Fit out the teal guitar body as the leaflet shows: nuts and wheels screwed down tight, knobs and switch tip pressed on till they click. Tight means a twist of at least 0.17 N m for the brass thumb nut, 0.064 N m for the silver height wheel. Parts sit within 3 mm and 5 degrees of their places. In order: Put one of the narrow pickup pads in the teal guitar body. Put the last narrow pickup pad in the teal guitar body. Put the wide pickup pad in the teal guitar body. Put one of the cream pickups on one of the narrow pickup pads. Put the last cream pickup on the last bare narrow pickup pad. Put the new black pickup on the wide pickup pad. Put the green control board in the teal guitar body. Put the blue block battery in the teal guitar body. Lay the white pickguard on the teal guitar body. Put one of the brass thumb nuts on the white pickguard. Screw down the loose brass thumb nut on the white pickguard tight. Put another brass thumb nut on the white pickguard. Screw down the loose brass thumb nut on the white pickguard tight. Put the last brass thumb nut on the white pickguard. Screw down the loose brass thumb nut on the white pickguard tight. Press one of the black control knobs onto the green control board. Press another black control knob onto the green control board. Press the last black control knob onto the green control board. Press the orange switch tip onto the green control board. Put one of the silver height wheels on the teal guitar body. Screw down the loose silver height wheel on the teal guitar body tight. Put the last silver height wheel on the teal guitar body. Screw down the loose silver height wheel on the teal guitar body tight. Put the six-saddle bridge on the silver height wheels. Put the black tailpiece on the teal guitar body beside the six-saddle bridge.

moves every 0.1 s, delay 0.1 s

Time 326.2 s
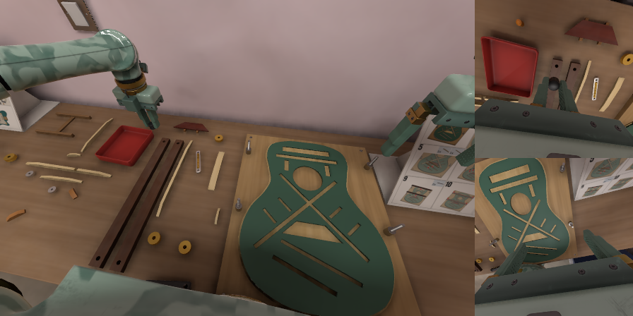C553 R579562300500600499599500484110e631522252 L429600359500600500598500479021e392533300 E510552

L442500493e476500477
L442500492
L444499493
L446500493
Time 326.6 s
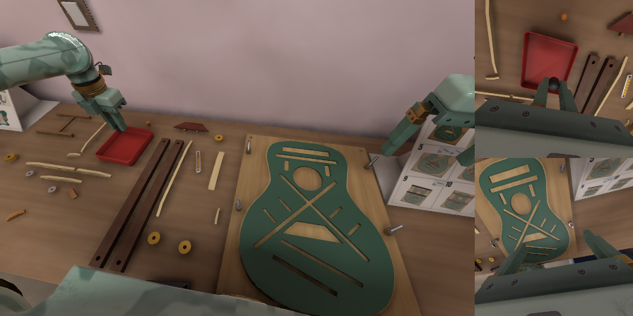C553 R579562300500600499599500484110e631522252 L405600356500600500598500479021e380534289 E510552

L457500495
L471499496
L485499498
hold
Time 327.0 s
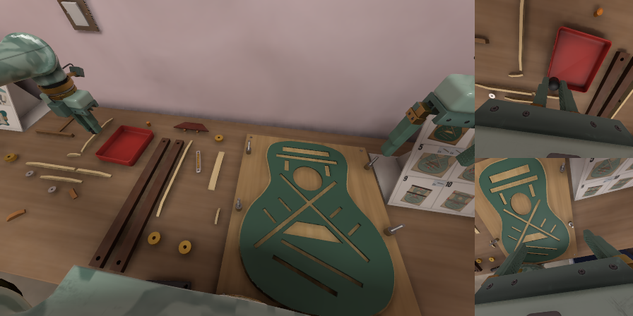C553 R579562300500600499599500484110e631522252 L388600354500600500598500479021e376535283 E510552

hold
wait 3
B500501500
B498504500
B497507500
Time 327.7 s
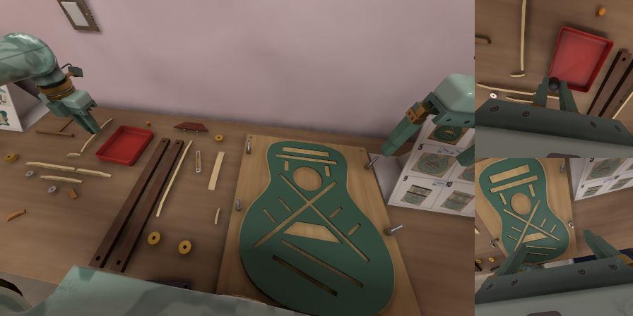C553 R579562300500600499599500484110e630522252 L388600354500600500598500479021e375535283 E510552

B496510500
B495513500
B493516500
B492519500
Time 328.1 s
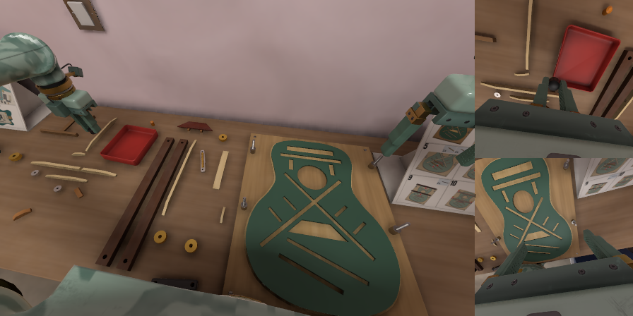C553 R579562300500600499599500484110e630522252 L388600354500600500598500479021e375535283 E510552

B491522500
B490525500
B489527500
B489529500
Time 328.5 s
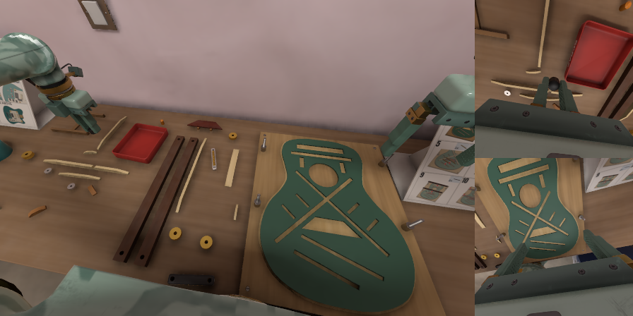C553 R579562300500600499599500484110e630522252 L388600354500600500598500479021e375535283 E510552

B487532500
B486535500
B485537501
B485538501
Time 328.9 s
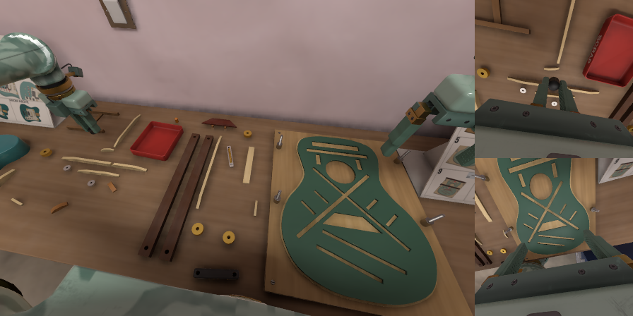C553 R579562300500600499599500484110e628522251 L388600354500600500598500479021e373535282 E510552

B484540500
B483542500
B482543500
B482545500
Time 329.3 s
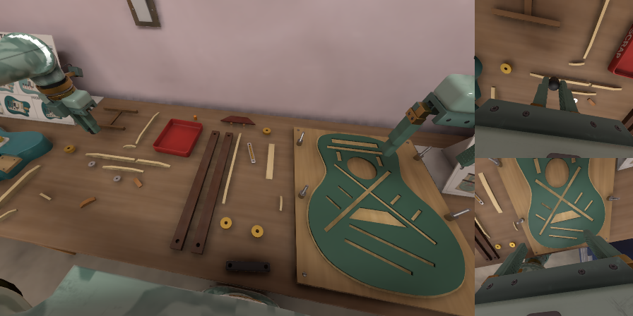C553 R579562300500600499599500484110e628522251 L388600354500600500598500479021e373535282 E510552

B481547500
B481547500
B481549500
B481549501
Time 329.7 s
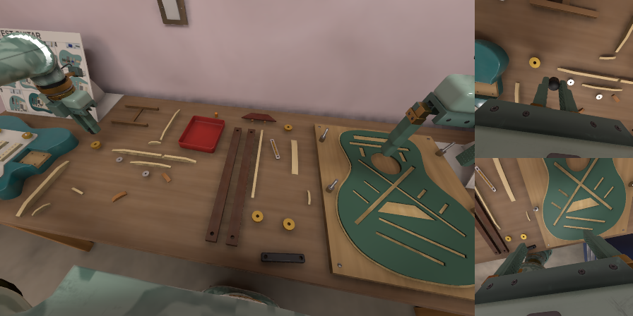C553 R579562300500600499599500484110e630522251 L388600354500600500598500479021e375535283 E510552

B480549501
B479549500
B480549500
B480551500
